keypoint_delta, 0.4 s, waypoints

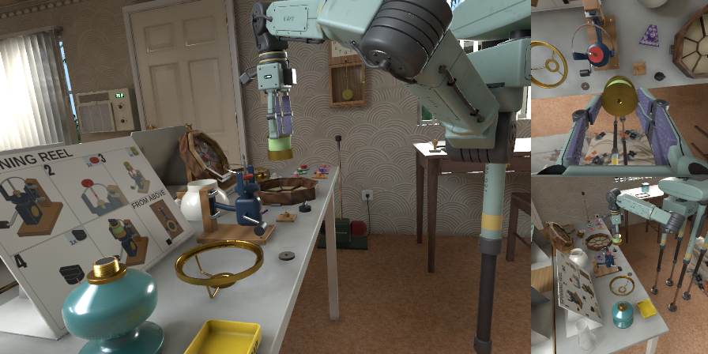R 27 54 803, 1 100 1, 37 -1 93, 56. Camera 306, -2 20 98, 100 8 0

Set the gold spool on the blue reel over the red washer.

R428461482528499505471500492
